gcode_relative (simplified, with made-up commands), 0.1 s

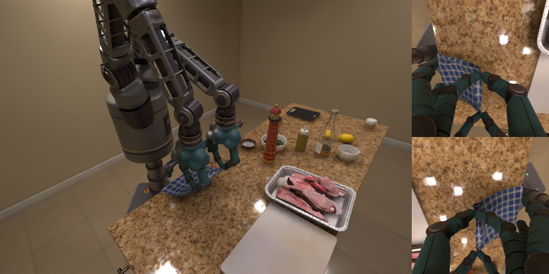R 366 -545 1056, -6 5 -100, -71 70 8, 0, tips 0 -29 231, 37 124 232, 0 -3 231, -37 125 232. L 502 -424 1060, -5 6 -100, 71 -70 -8, 0, tips 0 17 232, 37 -125 232, 0 -10 235, -37 -124 232. Camera 466 -1155 1679, -4 84 -53, 100 1 -6

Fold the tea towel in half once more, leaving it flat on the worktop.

T1 G91 G1 X12.4 Y-13.6 Z-11.2 A-1.4 B-1.0 C0.0 S0.0
T2 G91 G1 X12.6 Y-12.3 Z-11.5 A-1.0 B-0.9 C-0.1 S0.0
